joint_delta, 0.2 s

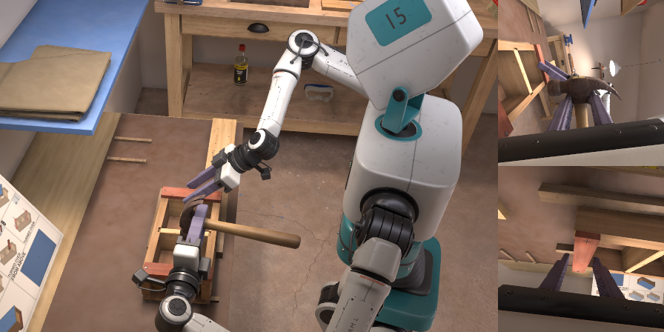R joints 103 12 -115 107 -134 62 -79, 541 37 944, 68 20 -71, -25 97 3, 52. L joints 8 56 1 98 143 -74 14, 434 228 1085, 17 -99 0, 0 0 100, 32. Torso joints 369. Base. Camera 131 1002 1974, 19 -72 -66, -95 -31 6

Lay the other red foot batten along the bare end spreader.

R506503503503506501497500 L499501501502501501501469 B500500500
